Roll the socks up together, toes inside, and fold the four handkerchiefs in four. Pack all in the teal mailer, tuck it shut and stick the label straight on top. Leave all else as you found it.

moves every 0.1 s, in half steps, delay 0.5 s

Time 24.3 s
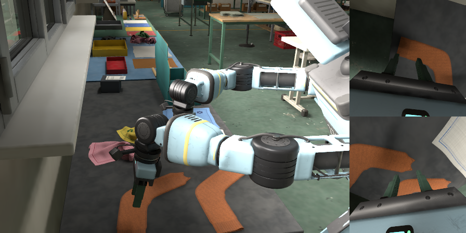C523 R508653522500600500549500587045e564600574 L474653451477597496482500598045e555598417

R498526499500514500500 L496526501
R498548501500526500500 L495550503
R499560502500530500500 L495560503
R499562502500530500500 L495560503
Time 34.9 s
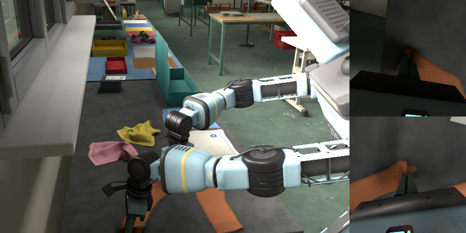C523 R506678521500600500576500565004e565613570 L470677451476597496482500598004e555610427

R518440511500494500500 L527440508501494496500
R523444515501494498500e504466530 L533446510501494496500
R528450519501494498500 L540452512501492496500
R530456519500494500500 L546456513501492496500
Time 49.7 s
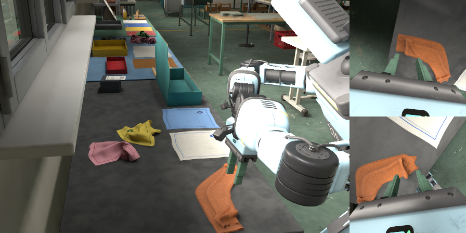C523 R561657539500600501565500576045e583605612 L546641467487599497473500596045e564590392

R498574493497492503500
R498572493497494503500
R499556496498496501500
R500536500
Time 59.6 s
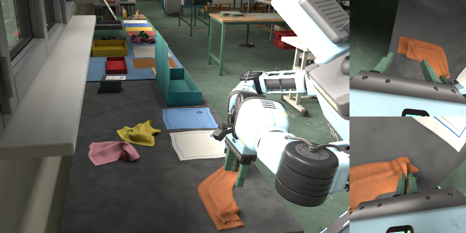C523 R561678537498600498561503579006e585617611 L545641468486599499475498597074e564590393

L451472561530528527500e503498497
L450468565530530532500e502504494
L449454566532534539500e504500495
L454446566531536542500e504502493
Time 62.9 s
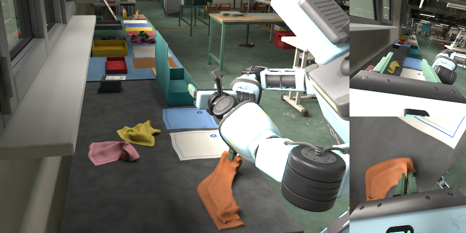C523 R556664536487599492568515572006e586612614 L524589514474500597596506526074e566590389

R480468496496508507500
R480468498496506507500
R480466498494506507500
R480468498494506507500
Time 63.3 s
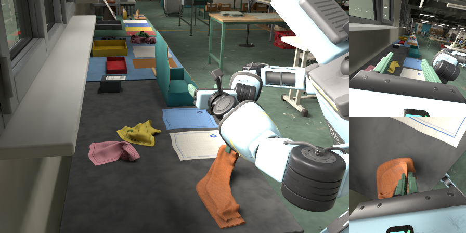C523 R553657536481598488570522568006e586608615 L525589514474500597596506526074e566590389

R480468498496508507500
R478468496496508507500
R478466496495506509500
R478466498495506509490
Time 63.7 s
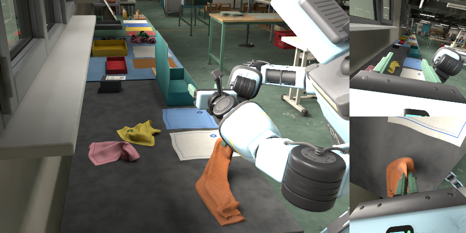C523 R548649535476596486572527563006e586606615 L524589514474500597596506526074e566590389

R478468498494506507500
R478468498494506507500
R478466498496508507500e496480499
R480466498496508507500
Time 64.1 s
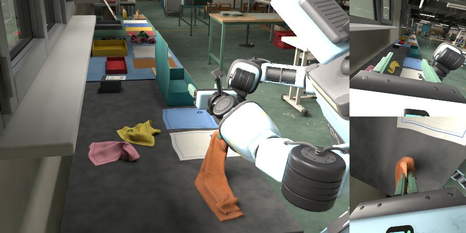C523 R544643535471594485574533559006e585604614 L524589514474500597596506526074e566590389

R480466498496506507500
R478466498494506507500
R477468500494508507500
R479466500495508509500
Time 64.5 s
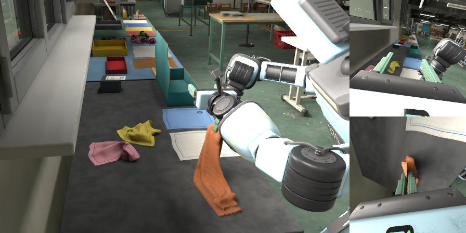C523 R540636534465592482575539554005e584602614 L524589514474500597596506526074e566590389

R480466498495506509500
R480466498496506507500
R479464500496508507500
R481464501496508507500
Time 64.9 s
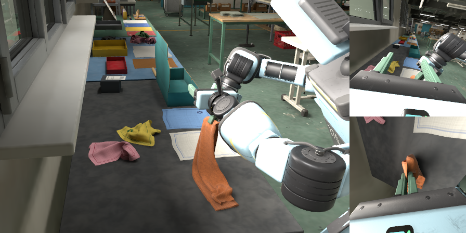C523 R535629534459589481575545549005e583599613 L525589514474500597596506526074e566590389

R483464501494506507500
R481464501494506507500
R484464499496508507500e499480498
R484464499496508507500
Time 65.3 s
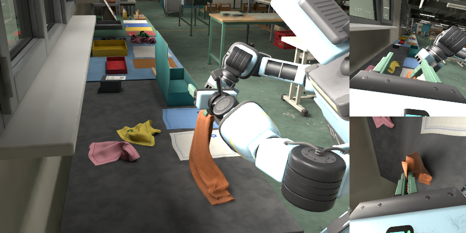C523 R530620533452586481575551542005e582596612 L525589514474500597596506526074e566590389

R483464501495506509500
R485462502493506508500
R487462502494508507500
R487462502496508507500
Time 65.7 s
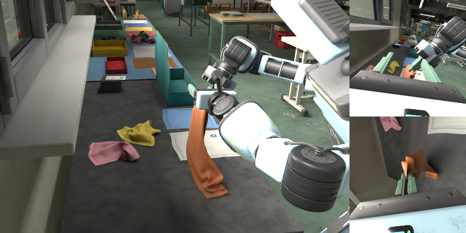C523 R526614534448583480574556537005e582594611 L525589514474500597596506526074e566590389

R489460503496506507500
R489460503496506507500
R491462504494508507500
R493460504494508507500
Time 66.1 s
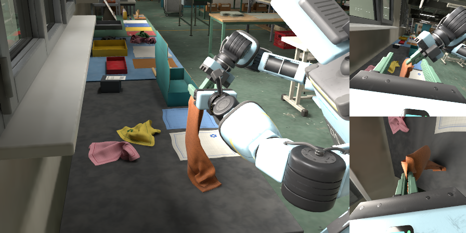C523 R523606534442579480573561531005e582590610 L524589514474500597596505526074e566590389

R494458507495506509500
R494462505496506507500e504480501
R495478503
R498492501499502502500
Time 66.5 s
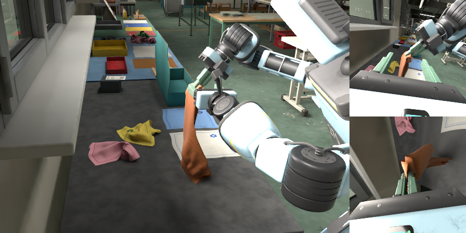C523 R520597534437575480571566526005e581587609 L524589514474500597596506526074e566590389

hold
hold
hold
hold
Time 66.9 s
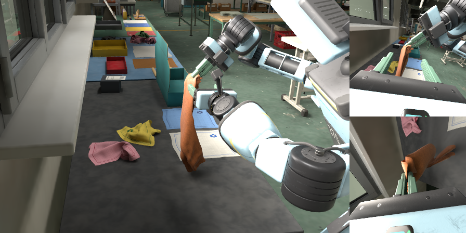C523 R519589535432571481568570520005e581584609 L524589514474500597596506526074e566590389

hold
hold
hold
hold
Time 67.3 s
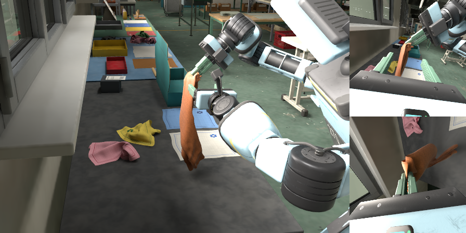C523 R518588535432571481568571519005e581583609 L524589514474500597596506526074e566590389

hold
hold
hold
hold
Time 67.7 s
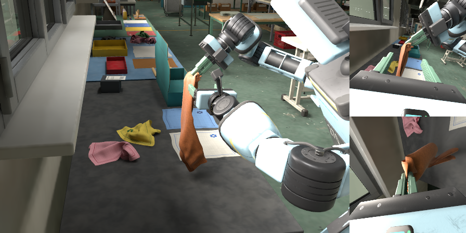C523 R518588535432571481568571519005e581583609 L524589514474500597596506526074e566590389

hold
hold
hold
hold
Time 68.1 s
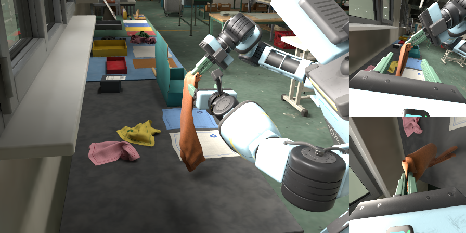C523 R518588535432571481568571519005e581583609 L524589514474500597596506526074e566590389

hold
hold
hold
hold
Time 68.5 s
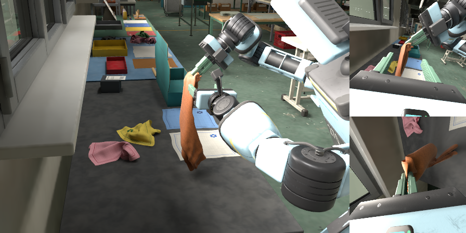C523 R518588535432571481568571519005e581583609 L524589514474500597596506526074e566590389

hold
hold
hold
R504492487
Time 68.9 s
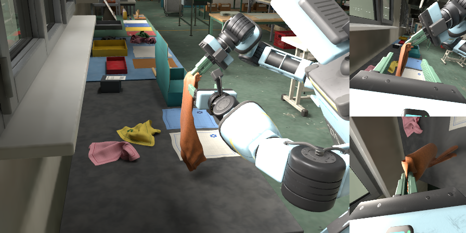C523 R518588535432571481568571519005e581583609 L524589514474500597596506526074e566590389

R510482472
R513478464
R510480465
R510488467
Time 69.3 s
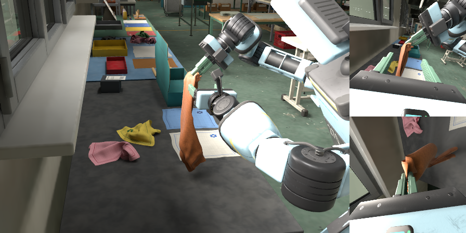C523 R518588535432571481568571519005e581583609 L524589514474500597596506526074e566590389

R511494470
R511498470
R510500467
R510500467
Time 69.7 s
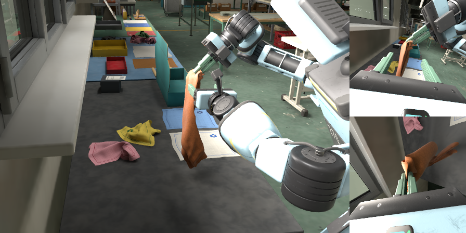C523 R520584530432571481568571519005e579581605 L524589514474500597596506526074e566590389

R509498469
R511498470e494484479
R511498470
R511498470
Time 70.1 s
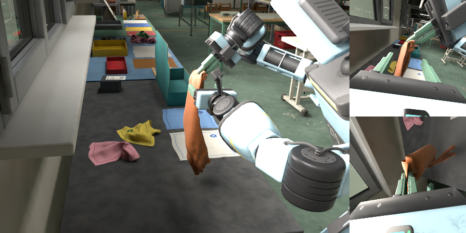C523 R523583522432571481568571519005e576578599 L524589514474500597596506526074e566590389

R508500471
R505500483
hold
hold
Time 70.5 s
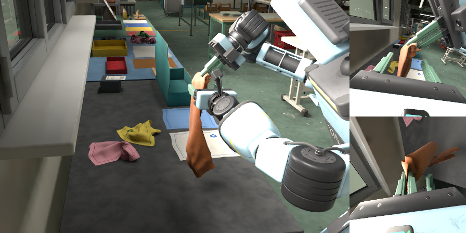C523 R524583516432571482568571519005e574576595 L524589514474500597596506526074e566590389

hold
hold
hold
hold
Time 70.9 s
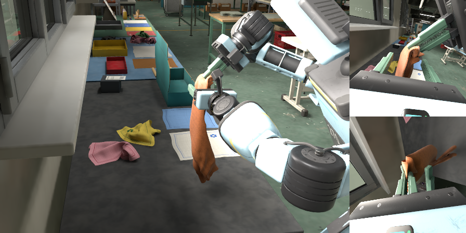C523 R526583511432571482568571519005e573575591 L524589514474500597596506526074e566590389

hold
hold
hold
hold
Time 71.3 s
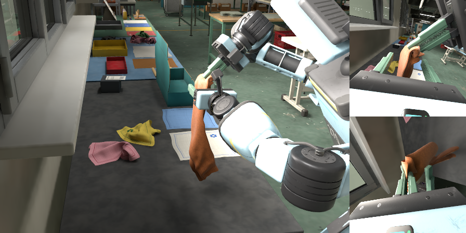C523 R526583512432571481568571519005e573575591 L524589514474500597596506526074e566590389

hold
hold
hold
hold
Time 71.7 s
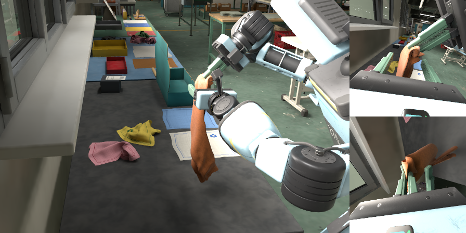C523 R526583512432571481568571519005e573575591 L524589514474500597596506526074e566590389

hold
hold
hold
hold
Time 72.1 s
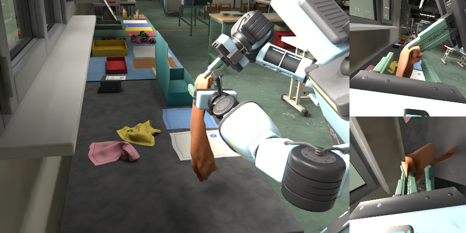C523 R526583512432571481568571519005e573575591 L524589514474500597596506526074e566590389

hold
hold
hold
hold
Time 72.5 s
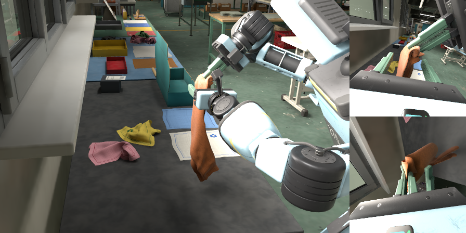C523 R526583512432571481568571519005e573575591 L524589514474500597596506526074e566590389

hold
hold
hold
hold
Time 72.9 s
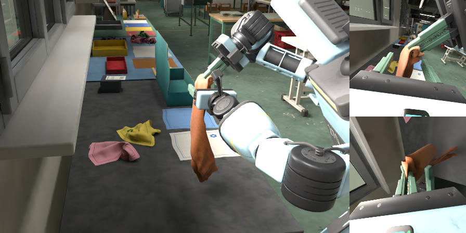C523 R526583512432571481568571519005e573575591 L524589514474500597596506526074e566590389

hold
hold
hold
hold
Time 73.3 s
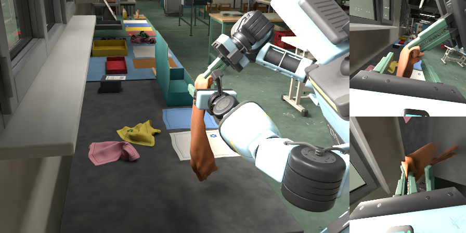C523 R526583512432571481568571519005e573575591 L524589514474500597596506526074e566590389

hold
hold
hold
hold
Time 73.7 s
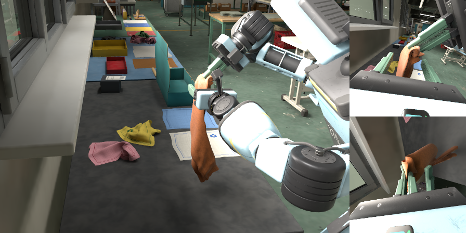C523 R526583512432571481568571519005e573575591 L524589514474500597596506526074e566590389

R501500496 L500500500500500500488
R500498492 L500500500500500500475
R501498490
R503500490
R502500494
hold
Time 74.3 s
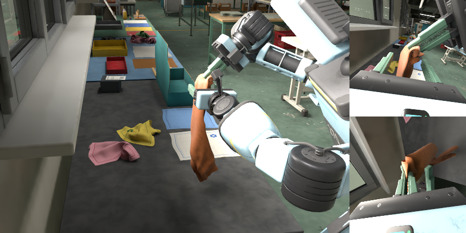C523 R526583512432571481568571519005e573575591 L524589514474500597596506526074e566590389

hold
L500500500500500500484
hold
hold
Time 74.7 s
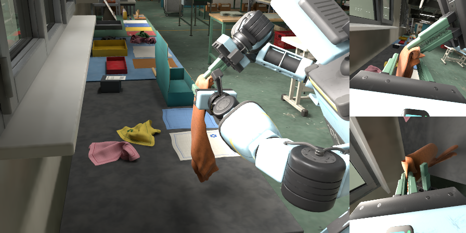C523 R526582510432571481568571519005e572574589 L524589514474500597596506526049e566590389

hold
L500500500500500500483
hold
hold
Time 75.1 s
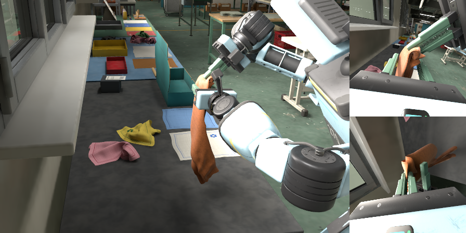C523 R526582510432571481568571519005e572574589 L524589514474500597596506526047e566590389

hold
L500500500500500500483
hold
hold
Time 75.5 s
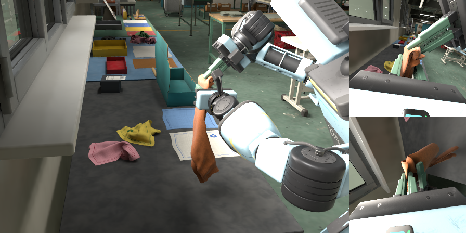C523 R526582510432571481568571519005e572574589 L524589514474500597596506526020e566590389

hold
hold
hold
hold
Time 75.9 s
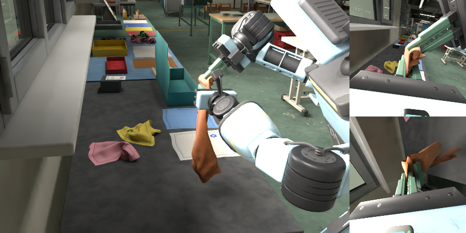C523 R526582510432571481568571519005e572574589 L524589514474500597596505526005e566590389

hold
hold
hold
hold
